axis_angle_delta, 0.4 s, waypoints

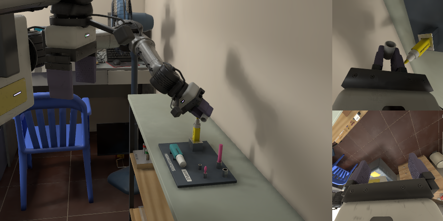R 388 -225 1196, 0 0 -100, 0 -100 0, 94. L 600 294 974, 78 10 -62, -59 42 -68, 21. Base. Camera 653 -808 1377, -15 93 -34, 98 18 4

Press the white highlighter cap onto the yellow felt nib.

right position: 0.0 0.0 0.0
left position: -1.8 1.7 3.1; rotation: 0.82 -0.45 -0.35 42.6; gripper: 0.0
base: 0.0 0.0 0.0
